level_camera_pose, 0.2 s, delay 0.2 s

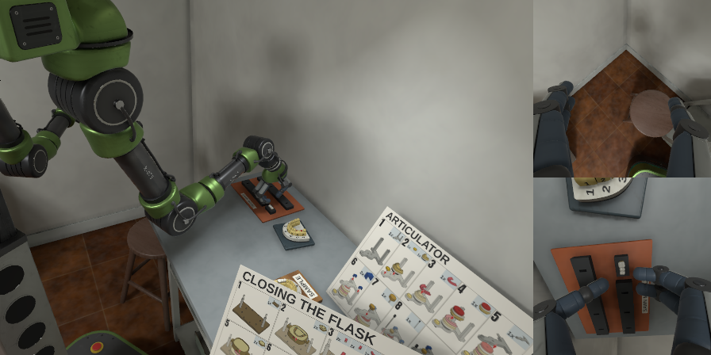R 87 789 1043, 1 100 1, -86 1 -51, 31, tips 0 -25 129, 12 22 130, -12 25 131. L -576 797 1399, 11 80 59, 95 9 -29, 126, tips 0 75 145, 12 -74 147, -12 -74 147. Base. Camera 849, 5 56 83, 100 -9 0
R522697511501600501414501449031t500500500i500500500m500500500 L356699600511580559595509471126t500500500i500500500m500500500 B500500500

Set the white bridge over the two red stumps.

R522698511500600500414500449017t500507500i500495500m500492500
